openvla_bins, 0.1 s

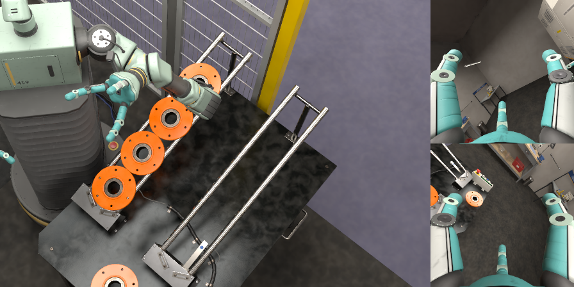R -615 94 1575, 59 77 22, -56 60 -57, 142, tips 0 -82 147, 71 41 147, -71 41 147. L -289 -86 1433, -46 51 -72, -88 -38 29, 142, tips 0 82 147, 71 -41 147, -71 -41 147. Base. Camera 2052, 9 -45 -89

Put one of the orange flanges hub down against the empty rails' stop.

128 128 128 128 128 128 255 128 128 128 128 128 128 128 128 128 132 114 121 103 123 134 255 128 128 128 128 128 128 128 128 128 128 128 128
